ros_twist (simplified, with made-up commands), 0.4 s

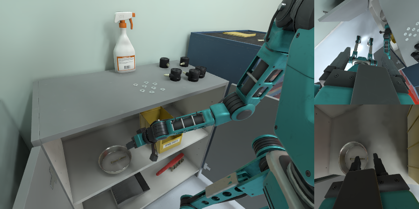R 483 -254 86, 63 -20 -75, -57 -78 -27, 40. L 364 -2 672, 0 0 -100, -1 -100 0, 94. Camera 294 230 642, 15 -83 -53, -98 -20 5

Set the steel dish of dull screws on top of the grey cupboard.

right_twist: {linear: {x: 0.044, y: -0.003, z: -0.069}, angular: {x: 0.00, y: 0.03, z: 0.00}}
right_gripper: {position: 0.040}
left_twist: {linear: {x: 0.000, y: 0.000, z: 0.000}, angular: {x: 0.00, y: 0.00, z: 0.00}}
left_gripper: {position: 0.094}
